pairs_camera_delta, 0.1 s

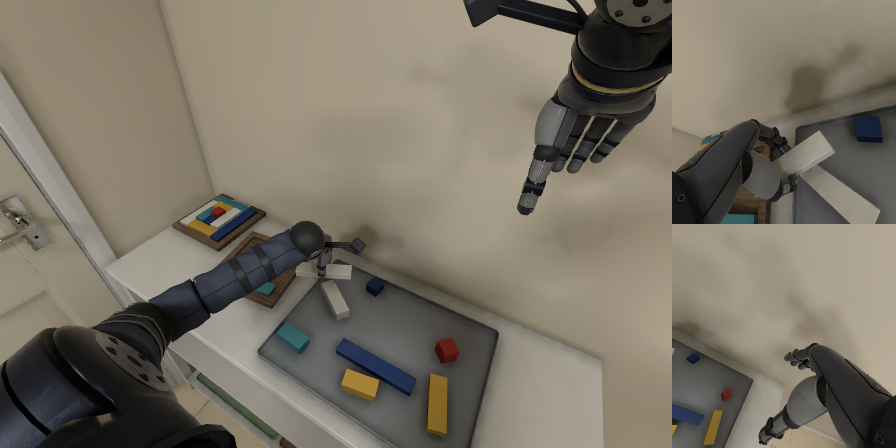R 232 -51 361, 0 77 63, 60 -50 62, 96, tips 15 -12 123, 21 106 124, 4 106 125, -13 107 122, -28 104 102. L -32 112 820, 1 76 65, -9 64 -76, 31, tips 15 -24 124, 23 -70 125, 6 -70 125, -10 -42 56, -22 -41 51. Base. Camera 1492, 0 -77 -63

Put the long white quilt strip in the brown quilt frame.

R: position x=+0 y=+0 z=+0 | L: position x=-15 y=-5 z=+6 rotation rx=+0.0 ry=-7.3 rz=-5.3 grip=-15 thumb thumb_x=+1 thumb_y=-11 thumb_z=-2 index index_x=-1 index_y=+5 index_z=-1 middle middle_x=+0 middle_y=+5 middle_z=-1 ring ring_x=+0 ring_y=+0 ring_z=+0 little little_x=+0 little_y=+0 little_z=+0
